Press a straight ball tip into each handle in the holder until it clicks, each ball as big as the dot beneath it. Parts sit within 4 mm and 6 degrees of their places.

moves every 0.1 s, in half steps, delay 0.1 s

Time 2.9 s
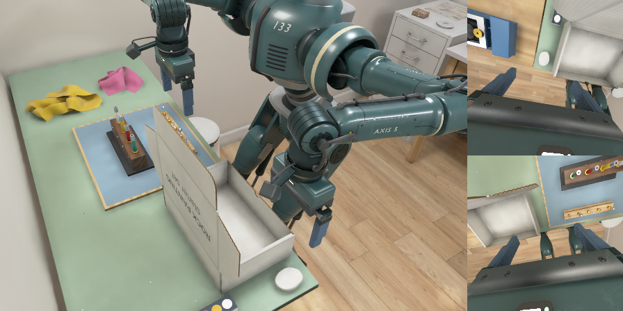C542 R468629440500600500448500585110e445584512 L530639361499600500449500586110e601589384

B504505504
hold
hold
hold
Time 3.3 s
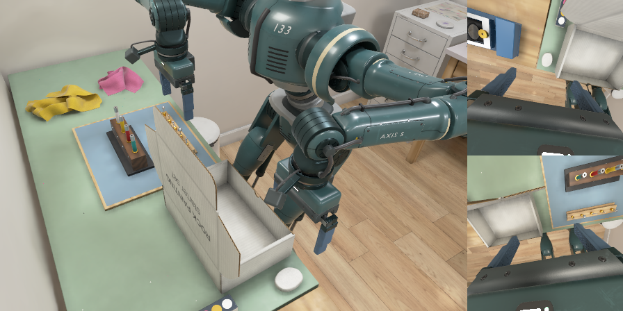C542 R469629438500600500447500585110e445584510 L531638359499600500448500586110e602589382

hold
hold
hold
hold
R497504510500500500460
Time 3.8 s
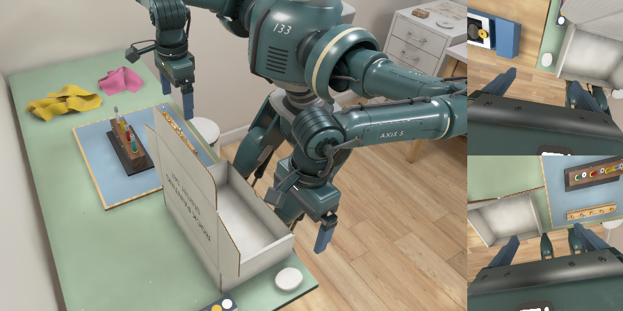C542 R468629439500600500447500585110e445584510 L531638359499600500448500586110e602589382

R493512526500500500460
R483522547500500500460
R478530567500500500460
R474536581500502500460
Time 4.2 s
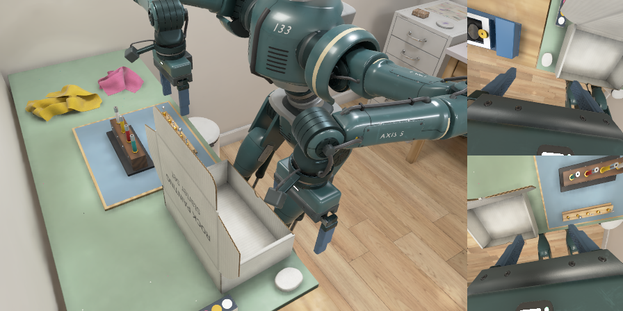C542 R465634448500600499447500585081e439586519 L531639359499600500448500586110e602589382

R471542591500502500460
R471544593500500500460
R471546593502500500465
R471548593502502500500e487524595
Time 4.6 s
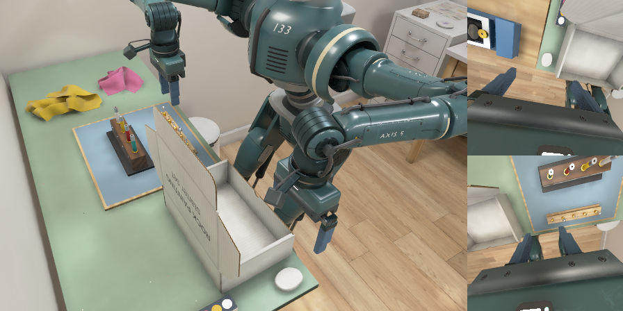C542 R459643468500600499448500585045e433592539 L531638359499600500448500586110e602589382

R471548591e495524598
R471550591e500530600
R471552589e509530595
R473554589502502500500
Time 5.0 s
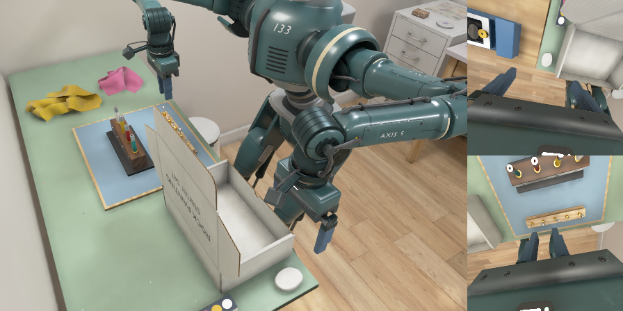C542 R452654488500600499449500586028e432598561 L531638359499600500448500586110e602589382

R473556587
R473560583
R476566577
R480568565
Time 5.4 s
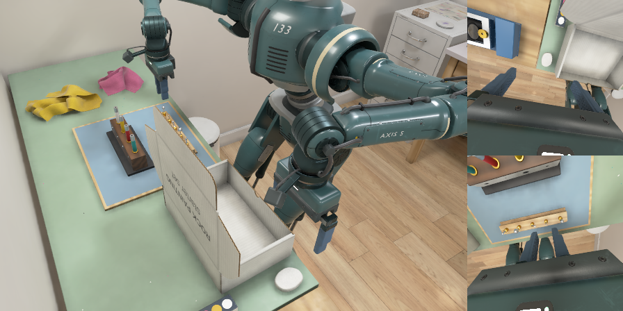C542 R446668506500600500449500586028e438606581 L531638359499600500448500586110e602589382

R483566549500502500500
R490552528
R495534512
R498516504
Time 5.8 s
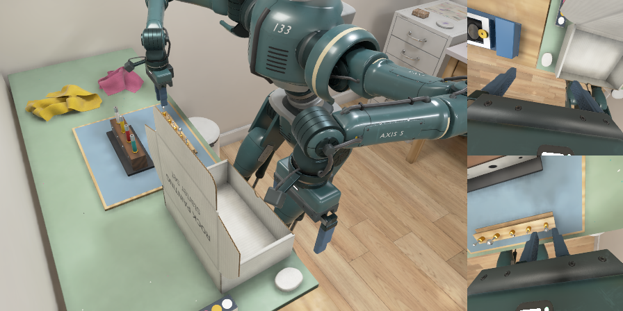C542 R444679513500600499450501587028e442610587 L531638359499600500448500586110e602589382

hold
hold
hold
R502506498500500500497
R502514500500500500494
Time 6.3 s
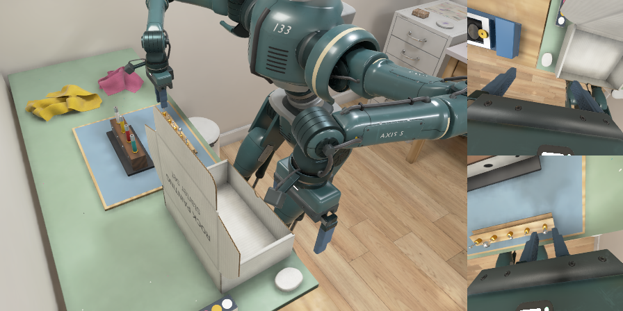C542 R444680513500600500450500587025e442611587 L531638359499600500448500586110e602589382

R502526500
R502534500500500500497
R502530500
R500520500
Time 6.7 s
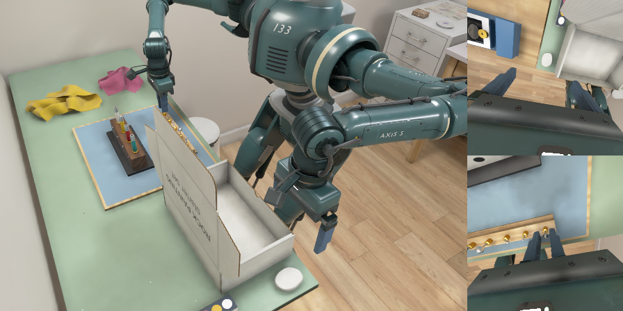C542 R444686513500600500450500587019e441613586 L531638359499600500448500586110e602589382

hold
R500502500
R500500500
R500500500500500500481
hold
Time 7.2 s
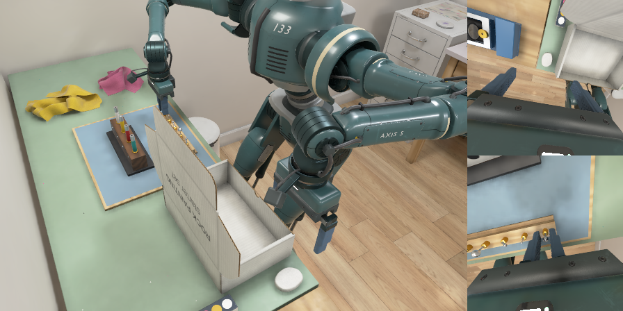C542 R444688513500600500450500587018e441613586 L531638359499600500448500586110e602589382

hold
hold
hold
hold
R500490500e498486498
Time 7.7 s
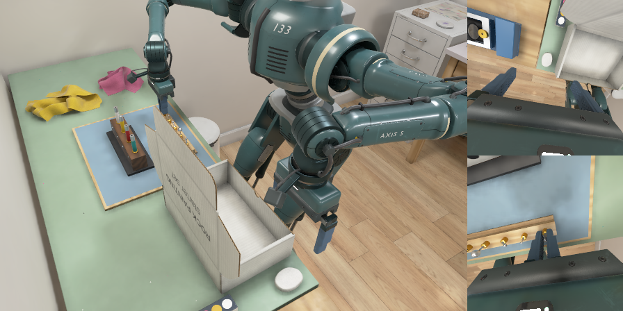C542 R444688513500600500450500587008e441613586 L531638359499600500448500586110e602589382

R500476500e500484500
R502458496
R503444488
R504432466
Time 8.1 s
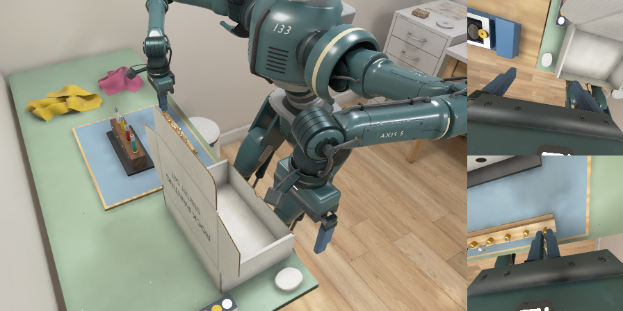C542 R444681512500600499450500587008e441610586 L531638359499600500448500586110e602589382

R507426444
R508432426
R507444416
R503454410
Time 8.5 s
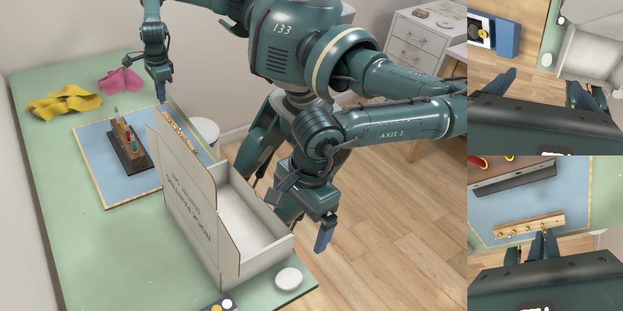C542 R446666499500600500450500587008e434605572 L531638359499600500448500586110e602589382

R499460406e477472401
R493468403
R485474403
R473482404
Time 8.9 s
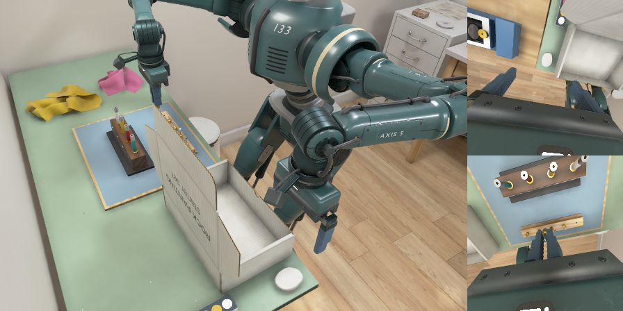C542 R445658479500600500450500587008e431600550 L531639359499600500448500586110e602589383

R461490410
R450502427
R447508445
R456512466
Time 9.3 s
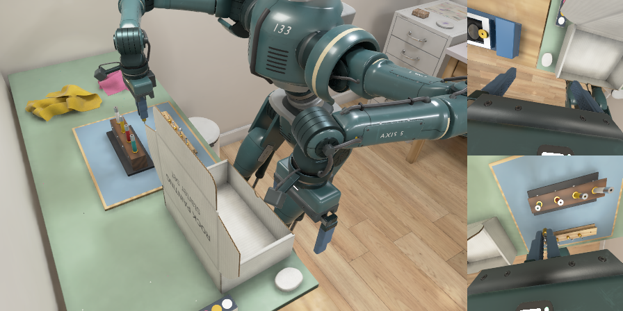C542 R437656461500600500450500587008e432600535 L531639359499600500448500586110e602589383

R471510482
R486506495
R496502500500500500500
hold
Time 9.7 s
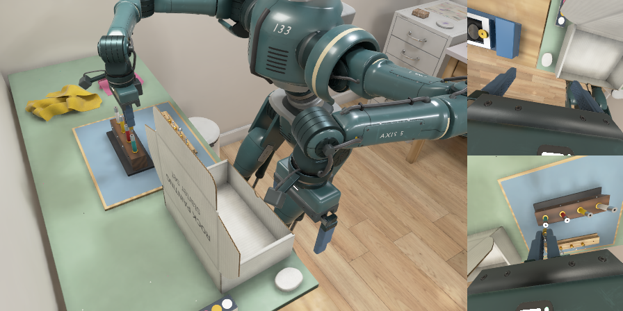C542 R432658457500600500450500587008e432601532 L531638359499600500448500586110e602589383

hold
R498510500498500500500
R496518500496500500500
R496518502
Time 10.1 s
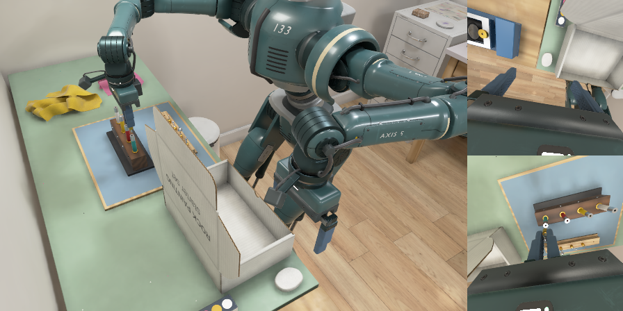C542 R432659457500600499450501587008e432603533 L531638359499600500448500586110e602589383

R498514502
R500514500
R500514498
hold
